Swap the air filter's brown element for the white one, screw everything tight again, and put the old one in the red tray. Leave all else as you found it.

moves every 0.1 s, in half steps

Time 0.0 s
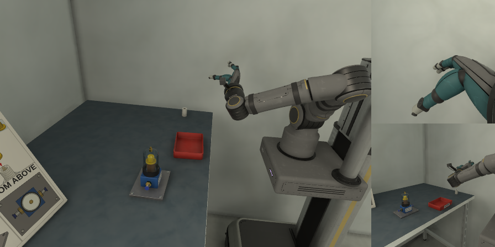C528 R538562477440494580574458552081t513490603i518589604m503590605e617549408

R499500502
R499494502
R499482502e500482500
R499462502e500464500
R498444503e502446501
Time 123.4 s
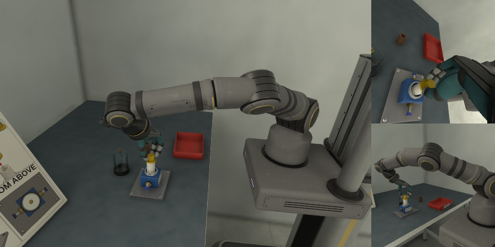C528 R481607395500600500559500581018t513523604i518552605m504555605e545548379

Rt500496500i499509500
Ri499506501
R499498502500492500500t500499501
R502498501500476500500
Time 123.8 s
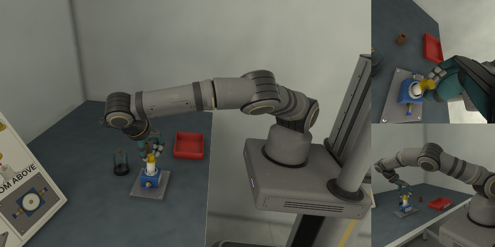C528 R481607394500600500558500582027t512520604i517560605m504558605e545548379

R503498499500448500500
R502498501500412500500
R502498501500382500500
R502498501500364500500
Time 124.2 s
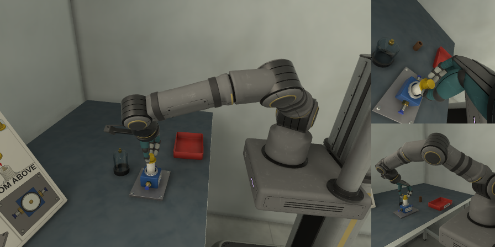C528 R481606394500600500516500599027t512520605i517559606m504559605e554542376

R502498501500356500500e604410511
R502500501500352500500
R502500501502352501500
R502500501502352501500
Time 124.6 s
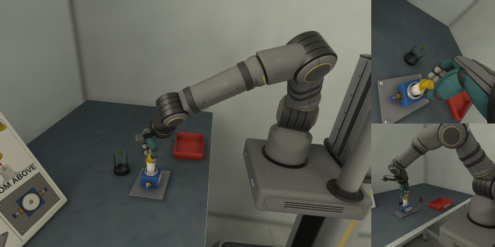C528 R481606395500600499450501587027t512520605i517559606m504559605e568528379

R503502499500356500500
R503502499500364500500
R503502499497376501500
R502498501499392502500
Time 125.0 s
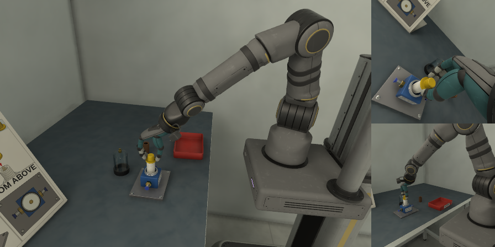C528 R482608394502600500403502522027t512520605i517560606m504559605e572517396

R499494502498408503500e489478602
R496490502500418504500m499501500
R498492503500424504500i501499500
R498492503499420502500e478502572
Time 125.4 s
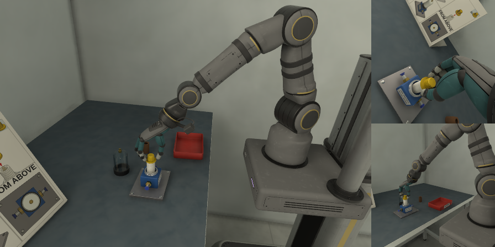C528 R482607394501600501403501477027t512520605i518560606m503559605e569514411

R496492502497412501500i500499500e473508565
R496494500496402502500e463514557
R495494497495388502500
R495494497495372502500
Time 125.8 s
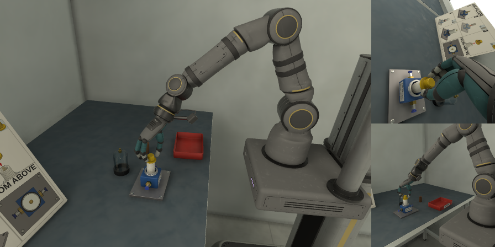C528 R482607394501600502427502431027t512520605i518559606m503559605e564516420

R497496498496362500500
R497498501496356500500
R500498504497354498500
R502500505498352499500
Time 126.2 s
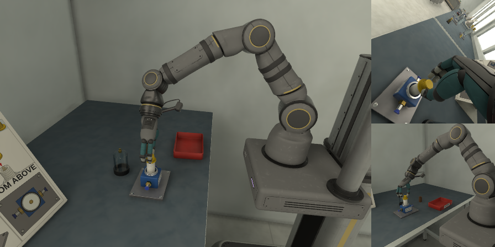C528 R481606394499600500486500401027t512520605i517559606m503559605e552524426

R502500505498354499500
R502502505500358500500t500504500i500496500m500497500
R500502504501376498500t500506500i500494500m500495500
R500500504501402498500t500506500i500494500
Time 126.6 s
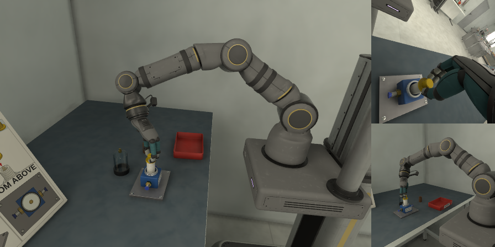C528 R481606394499600499564500423020t512523605i517555606m503556605e538538426

R501500503501436498500t500505500i500494500m500495500
Rt500505500i500498500m500495500
Rt500501499i500497499m500497500
R501500503501500498500t501509497i500492497m501499499
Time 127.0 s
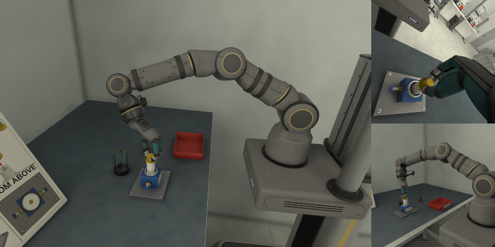C528 R481606394500600499579500438015t513525605i518553606m503552605e534543422

R502500501501516498500t502516494i500487496m501498498
R499500502500536500500t502522491i499485494m501496497
R500498500500572500500t502521492i499485494
R500498500500604500500
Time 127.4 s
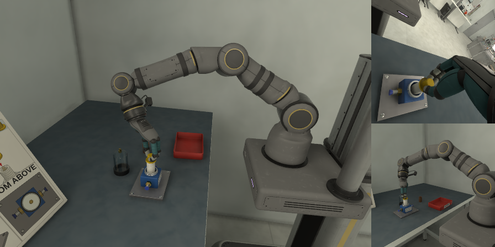C528 R481606394500600500563500422011t512527604i518552605m504551604e536541424

R500498500500630500500i499485494
R500498500500640500500t504521492
R500498500500646500500m500497499e595410494
R499498502500646500500
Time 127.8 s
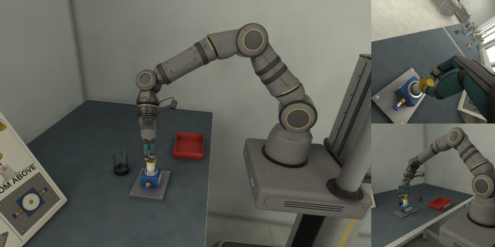C528 R481606394500600500493500400011t511527604i517551605m504550603e548527428

R499498502499646502500
R499498502499644502500
R499498502499636502500
R501500503500628500500
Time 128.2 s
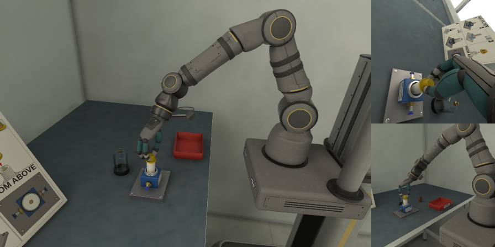C528 R482606394501600500426501433011t511527604i517551605m504551604e562517422

R499500502500614500500
R499500502499598502500
R497498501499584502500t506520492
R497498501499576502500
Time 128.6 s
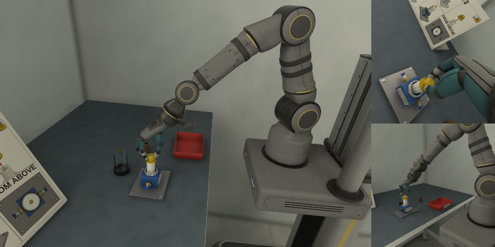C528 R482606394501600499402501480011t512528604i517552605m504551604e569514413

R497498501501576503500e519504421
R497498501502584501500
R497498501503592502500e512520406
R497496501503606502500
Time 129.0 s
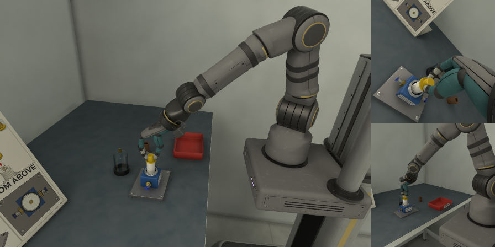C528 R482607394502600498403502525011t513528604i517553605m504551604e572515401

R496496502505620503500
R496496502505634503500
R496496502506642501500
R497496501504646500500
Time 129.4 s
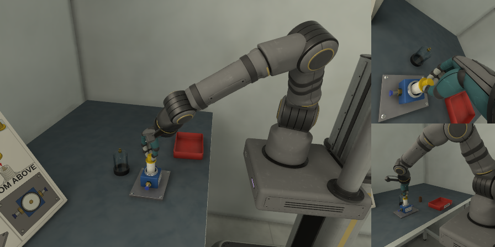C528 R482606394500600498443501582011t513527604i517552605m504550603e570523385

R497498501503646499500
R497498501503646499500
R499498502501646498500
R500500500502634497500t502511497i500493498m500499500
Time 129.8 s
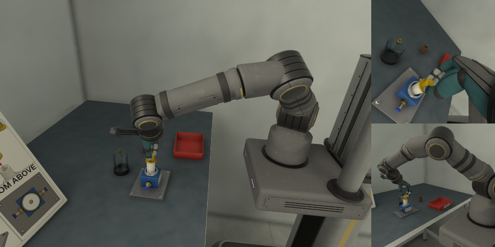C528 R481606394498600499518501598012t512527604i517552605m504551604e557537376

R500500500500612496500t501500500i501500500m500499500
R500500500500580496500t501499500i500501500m500501500
R502500501500548496500t501498500i500502500m500501500
Rt502498500i499502500m500502500
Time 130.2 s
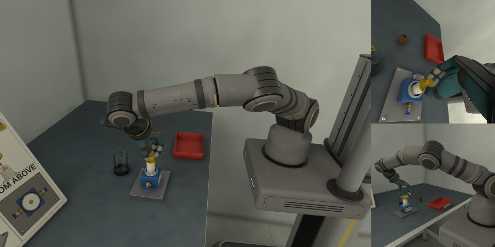C528 R481606394500600500558501582016t512525604i518554605m504552604e546547379

R502498501501508498500t501497500i499503500m500503500
Rt501494500i500505500m500506500
R499498502t500496500m500505501
Rm500504501
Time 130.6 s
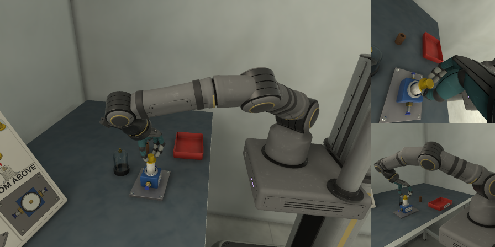C528 R481606394500600500559500581026t513520604i517559605m504558605e545547380

hold
R501500503500492500500
R501500503500476500500
R501498503500448500500m500501500
R499498502500412500500
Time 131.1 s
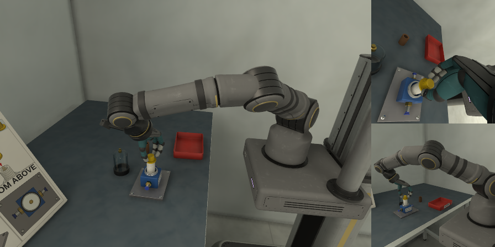C528 R481606394500600500550500586027t512520604i517559605m504559605e547546379

R499498502500382500500
R502498501500364500500
R502498501500356500500
R502500501502352501500
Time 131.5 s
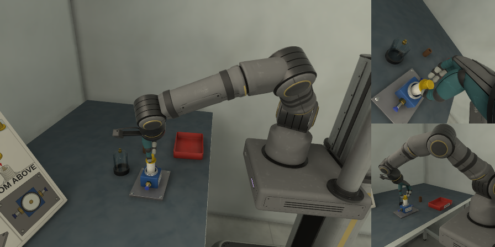C528 R481606395500600499487501599027t512520604i517559605m504559605e561533377

R502500501502352501500
R503502499502352501500
R504502498500358500500
R504502498500368500500
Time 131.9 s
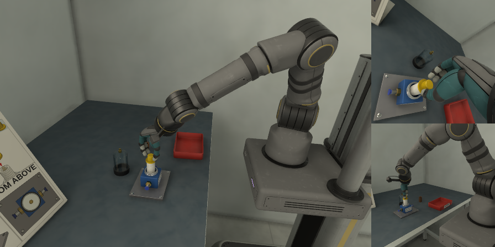C528 R481606395501600500421500561027t512520604i517559605m504559605e571520388

R503502499498380499500
R502498501499394502500
R498494503498410503500
R498492503498420503500e489490585
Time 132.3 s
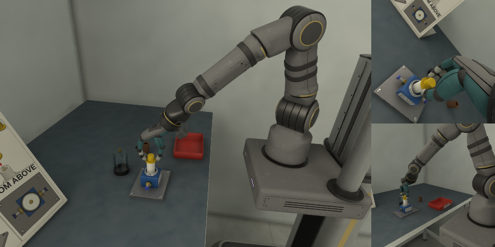C528 R482607394502600500400502505027t512520604i517559605m504559605e571514405

R497492505499424502500e485496574
R496494502499422502500
R495494502499416502500
R496494500496408502500
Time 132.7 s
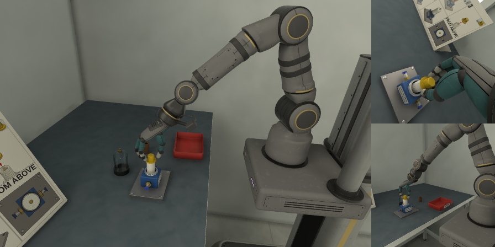C528 R482607395501600502407502464027t512520604i517559605m504559605e568514416

R496494500495394502500
R495494497493378501500
R496494500493364501500
R497496501496358500500
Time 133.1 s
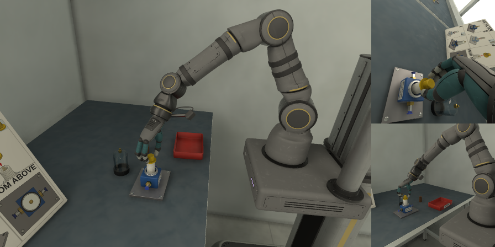C528 R482607394500600502444502417027t512520604i517559605m504559605e560519425

R498496503496354500500
R500498504497354498500
R500500504498354499500
R500500504499354497500t500501500i500498500m500499500
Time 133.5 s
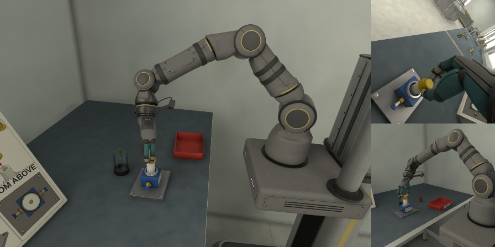C528 R481606394499600500510500401027t512520604i517559605m504559605e545530430

R500500504501370498500t500505500i500494500m500495500
R500500504501392498500
R501500503501428498500t500505500i500494500m500495500
R501500503501460498500t500504500i500495500m500495500
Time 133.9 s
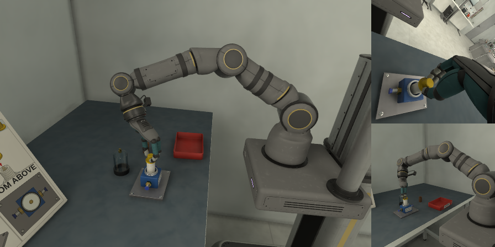C528 R481606394499600500574500432018t513524604i517554606m504555605e535543425

Rt500504500i500499500m500495500
Rt500501500i500497499m499500500
R501500503500510500500t501507498i500493498m500499499
R501500503500528500500t501513495i500488496m500498498
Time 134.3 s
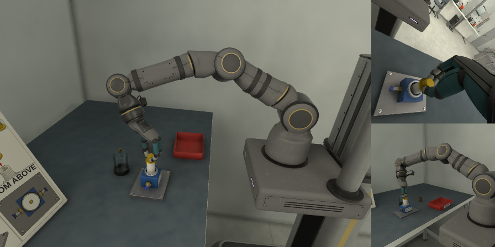C528 R481606394500600500578500437015t513526605i518553606m503552605e534544424

R501500503500562500500t501510497i500491497e529456521
R502498501498596499500t501508497m500499499
R500498500498624499500t502510497i499491497m500498500
R500498500498638499500t503513496i499490497
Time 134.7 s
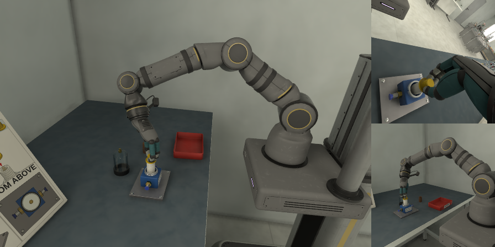C528 R481606394500600500546500411013t512526604i518552605m503551604e540536428

R499498502500644500500t503515495m500498499
R501498503500646500500t503517494i499489496m500498499
R501498503500646500500t504520493i499488495m500498499
R501498503500646500500t504521492i498487495m500498499
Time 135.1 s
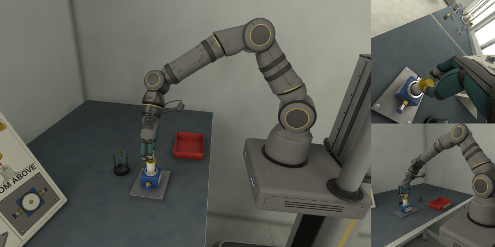C528 R481606394500600500470500405011t511526604i519551605m503550604e554522428

R501500503500638500500
R501500503502628501500t505520492
R501500503502616501500
R499500502501600503500
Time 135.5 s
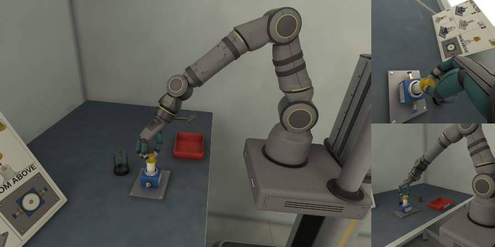C528 R482607394502600501415502448011t512528603i517553606m503550604e565515420

R497498501498588503500t504518493i500484494m501496499
R497498501498578503500
R498498499499574502500e520502424
R498498499502580501500
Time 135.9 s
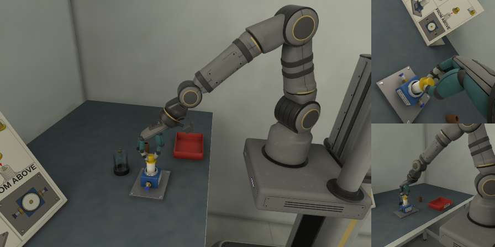C528 R482607395501600499400501491011t513528603i519553606m504550604e570514409

R497498498502588501500e513516411
R496496500503600502500
R496496500503614502500
R495496502505630503500
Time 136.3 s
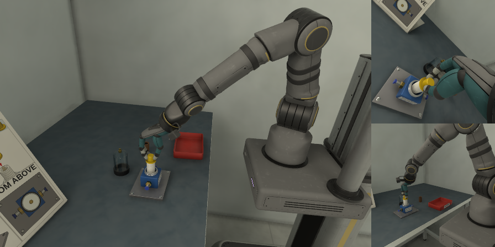C528 R482607394501600498409502541011t513528603i519552606m504550604e572517396

R497496501506640501500
R497496501504644500500
R497496501503646499500
R497498501503646499500
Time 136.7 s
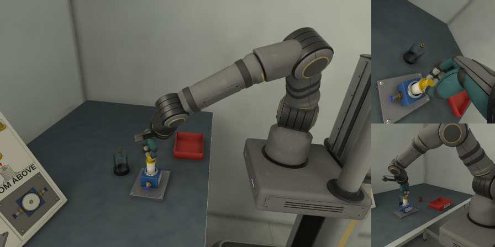C528 R482607394500600499462501592011t512526604i519550605m504549604e566528381

R500498500501646498500
R500498500501640498500t504515495i498491496m500499499
R500500500502620497500t502504499i499497499m500499500
R500500500500594496500t501499500i500501500m500500499
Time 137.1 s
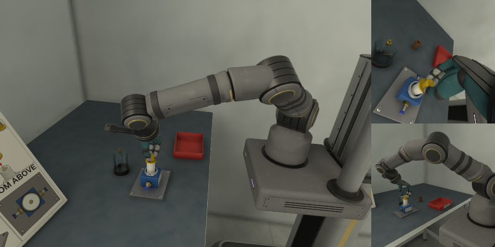C528 R481607394498600499536501593012t511526604i518551605m504550604e551542378

R500500500500560496500t501498500i501501500m500501500
Rt501498500i501502500m500502500
Rt501498500i500502500m500502500
Rt501495500i500507500m500506500
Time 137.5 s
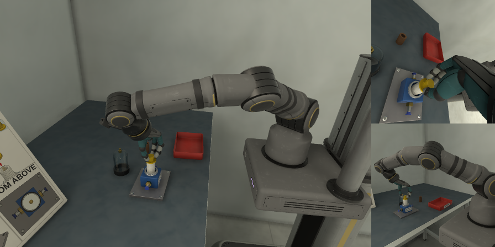C528 R481607394500600500559500581017t511524604i519553605m504552604e545547380

Ri499507500m500507501
R501498503i499505500m500505501
R501498503500496500500
R501498503500484500500t501500500m500501500
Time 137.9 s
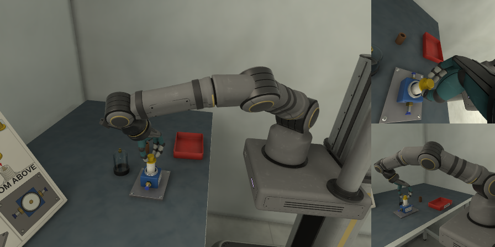C528 R481607394500600500559500581027t512520604i518559605m504558605e545547380

R501498503500462500500
R501498503500426500500t501500501
R501498503499392502500
R502498501500370500500
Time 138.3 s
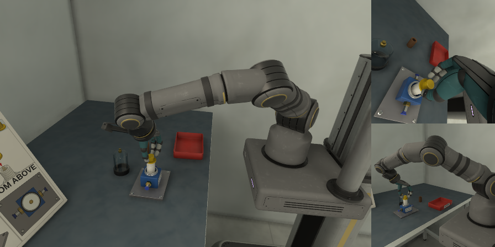C528 R481607394500600499531501595027t513519605i518560605m504559605e552541378

R502498501502358501500
R502500501502354501500
R502500501502352501500
R503502499500352500500
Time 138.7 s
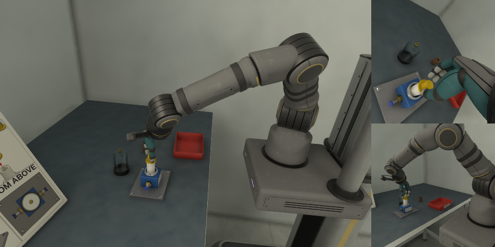C528 R481606395500600500466500594027t513519605i518560605m504559605e566527381

R504502498500354500500
R504502498500362500500
R504502498500372500500
R500500500499386502500
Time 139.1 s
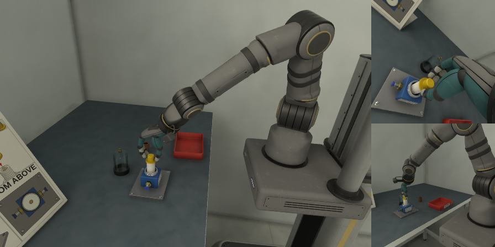C528 R482607394501600500407501536027t513519605i518560605m504559605e571517396

R499496502499402502500
R498492503498416503500e489488588
R498492503498424503500e488494578
R496494502499424502500e482500573
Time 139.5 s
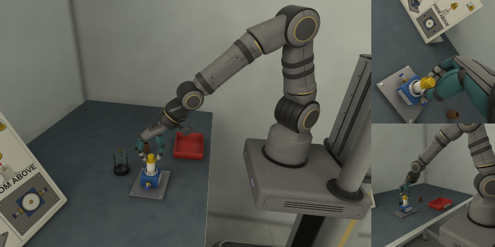C528 R482607394501600500401501487027t513519605i518560605m504559605e570514410

R496494502499418502500
R495494502497414501500
R496492500495404502500
R495492497495386502500
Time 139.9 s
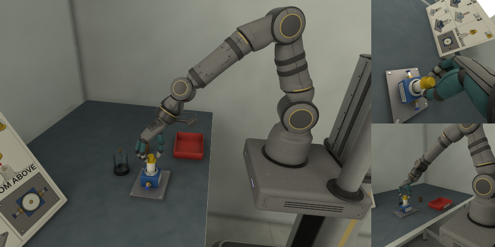C528 R482607395501600502416502446027t513519605i518560605m504559605e565515421

R495494497495370502500
R496494500495360502500
R498496503496356500500
R500498504497354498500
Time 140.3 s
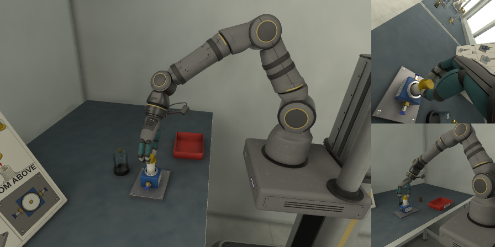C528 R481606394499600501473501404027t513519605i518560605m504559605e554523429

R500500504498354499500
R500500504499354497500
R500500504499362497500t500506500i500495500m500496500
R500500504501382498500
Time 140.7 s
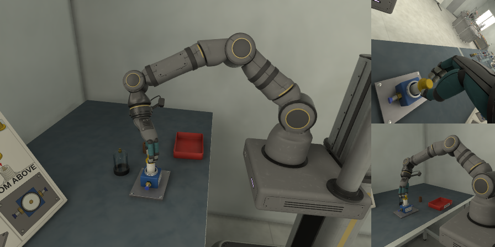C528 R481606394499600500549500413026t513520605i518559605m504559605e540537430

R501502503501412498500t500506500i500495500m500495500
R501500503501448498500t500506500i500495500m500495500
Ri500495500m500495500
Rt500502499i500498499m500499500
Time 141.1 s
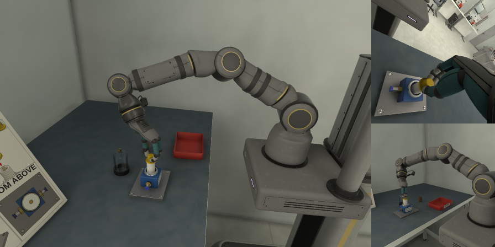C528 R481606394500600500578500437015t513526605i518554606m504552605e534544425

R502500501500504500500t501510497i499494498m500499499
R502500501500520500500t501518493i499489496m500497498
R502500501500546500500t502522491i499486495m500495497
R502498501500582500500e543442526
